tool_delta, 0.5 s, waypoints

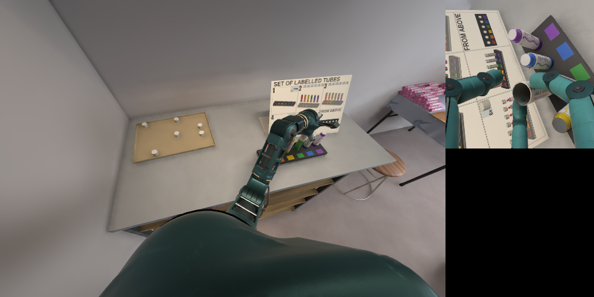R 378 473 455, 59 71 38, -59 70 -39, 35, tips 0 -32 152, 19 11 153, -20 12 153. Base. Head -18 53. Camera 641, 0 80 59, 100 0 0

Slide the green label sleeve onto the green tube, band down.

R500538538500500500485t500500500i494496497m507496497
